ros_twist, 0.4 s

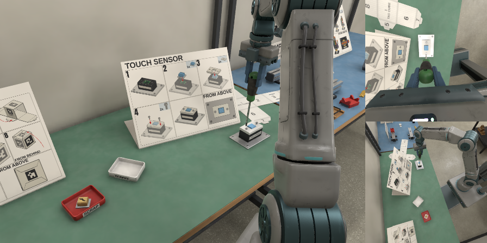R 368 -457 237, 0 3 -100, -99 15 0, 31. Base. Camera 29 373 636, 50 -67 -54, -79 -61 2

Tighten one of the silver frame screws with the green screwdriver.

twist: {linear: {x: 0.003, y: 0.000, z: 0.003}, angular: {x: 0.01, y: -0.02, z: 2.02}}
gripper: {position: 0.026}
cmd_vel: {linear: {x: 0.000, y: 0.000}, angular: {z: 0.000}}
